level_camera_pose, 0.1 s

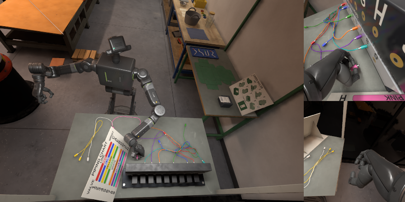R -583 893 552, 34 93 -10, -29 0 -96, 14, tips 18 26 106, 17 68 108, 6 44 74, -10 40 66, -22 40 59. L 58 1162 254, -20 92 -35, -97 -24 -8, 2, tips 20 -34 106, 20 -57 108, 7 -45 62, -10 -44 55, -22 -42 50. Base. Camera 2057, 12 81 57, 99 -15 0
R354723388534593490471500404014t500500500i500500500m500500500r500500500l500500500 L515791313480592465403476492002t500500500i500500500m500500500r500500500l500500500 B500500500

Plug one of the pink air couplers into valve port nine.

R354723388534593490471500404015t500500501l500500499 L515791308480592465403476492000t501494498i501507496
